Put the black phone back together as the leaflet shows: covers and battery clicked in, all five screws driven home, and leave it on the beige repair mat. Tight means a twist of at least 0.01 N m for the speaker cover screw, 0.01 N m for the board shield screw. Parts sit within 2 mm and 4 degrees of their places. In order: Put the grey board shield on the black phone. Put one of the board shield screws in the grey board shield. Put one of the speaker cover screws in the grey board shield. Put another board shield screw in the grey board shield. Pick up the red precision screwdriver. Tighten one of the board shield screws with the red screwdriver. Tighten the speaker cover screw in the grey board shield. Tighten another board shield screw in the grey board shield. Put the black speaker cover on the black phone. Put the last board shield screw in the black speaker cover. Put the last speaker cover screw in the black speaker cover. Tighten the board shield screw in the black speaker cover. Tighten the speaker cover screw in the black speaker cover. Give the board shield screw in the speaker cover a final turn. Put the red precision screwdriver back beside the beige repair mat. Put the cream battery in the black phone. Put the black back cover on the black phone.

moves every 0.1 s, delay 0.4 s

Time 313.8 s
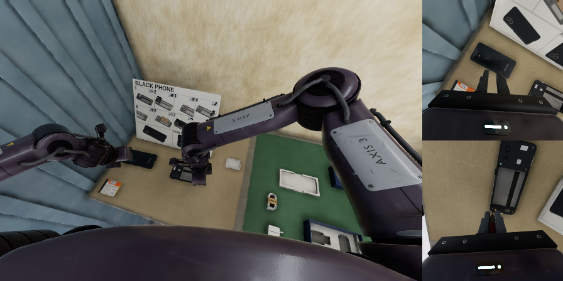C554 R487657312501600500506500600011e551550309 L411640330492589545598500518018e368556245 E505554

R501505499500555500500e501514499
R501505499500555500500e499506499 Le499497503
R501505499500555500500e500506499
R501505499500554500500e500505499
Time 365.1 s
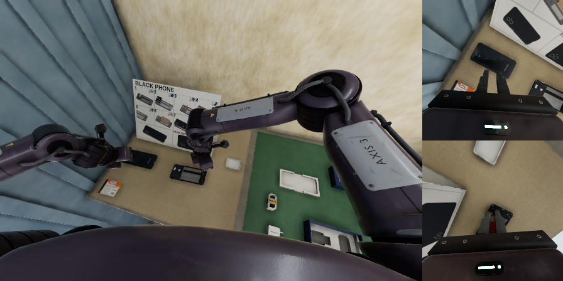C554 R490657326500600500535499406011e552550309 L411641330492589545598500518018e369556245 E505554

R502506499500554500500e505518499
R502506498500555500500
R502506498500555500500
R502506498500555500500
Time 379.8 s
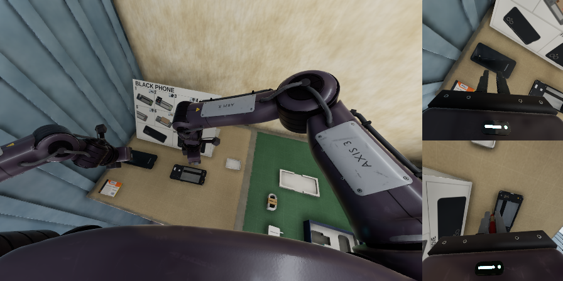C554 R481654332501600499516499401011e542550307 L411641330492589545598500518018e369556245 E505554

hold
hold
B500500505
B500500519
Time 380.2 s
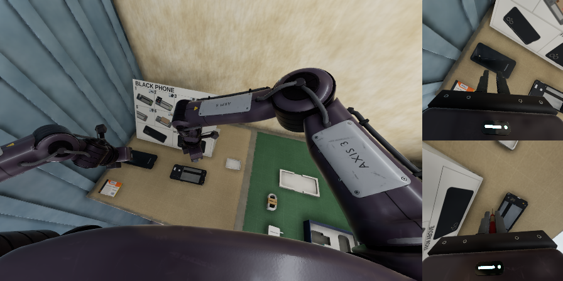C554 R480654335500600500532500405011e540549307 L411641330492589545598500518018e369556245 E505554

B500500536
B500500545
R499499498 B500500542
B500500528
hold
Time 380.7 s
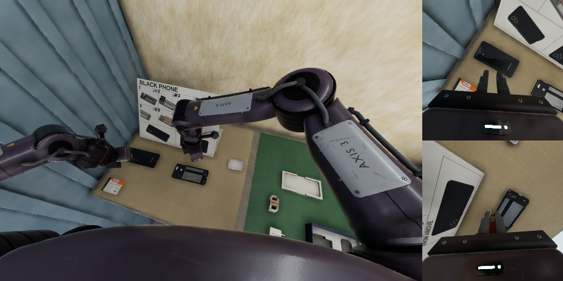C554 R480654335500600499532500405011e541549306 L411641329492589544598500518018e368556246 E505554

hold
hold
R501499499500499500500
R499499498
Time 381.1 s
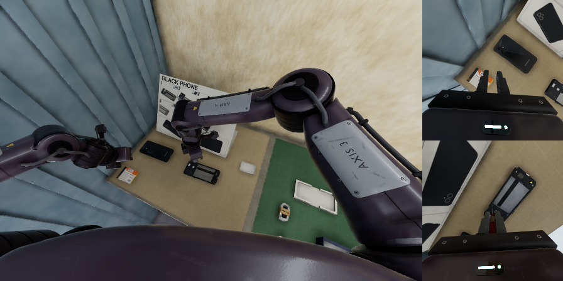C554 R481654335501600500532500405011e541549307 L412641330492589545598499518018e370556245 E505554

hold
hold
hold
hold
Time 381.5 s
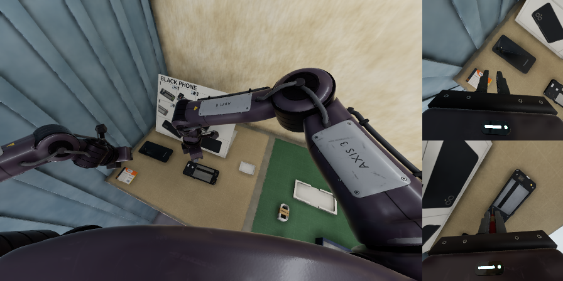C554 R480654335500600499532499405011e540549307 L411641329492589545598500518018e368556244 E505554

R501504498
R501508498e498512500
R500506498e498511500
R501502499e499507501
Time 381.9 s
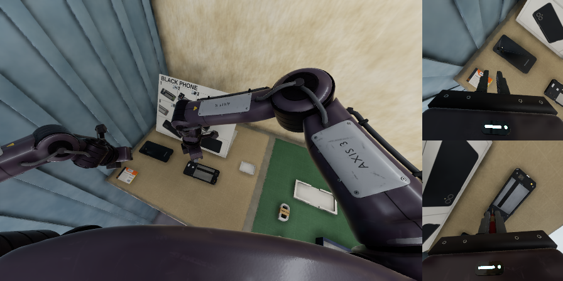C554 R480654335500600500532499405011e540549307 L411641330492589545598500518018e369556245 E505554

Re499505501
hold
R501500499
hold
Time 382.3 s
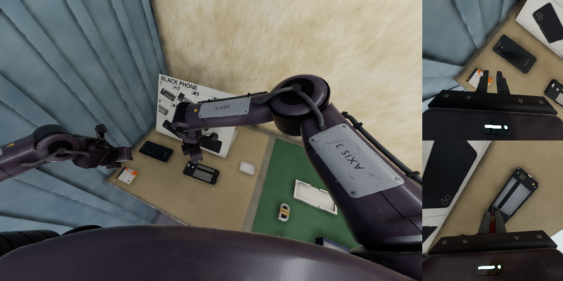C554 R480657335500600499532499405011e540552307 L411641329492589545598500518018e369556245 E505554

hold
hold
hold
hold
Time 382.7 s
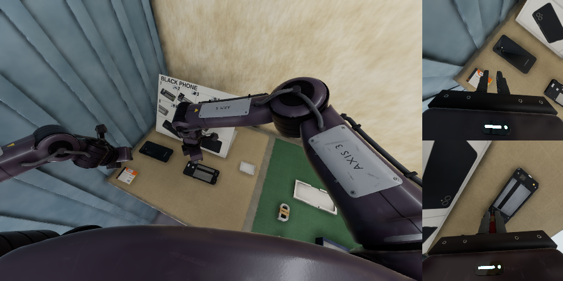C554 R480657335500600500532499405011e540553307 L411641330492589545598500518018e369556245 E505554

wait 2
R502501498
R502504498
R501506498500504500500
R501506499500523500500
R501506499500543500500
R501506499500552500500
R501506499500554500500e504518498
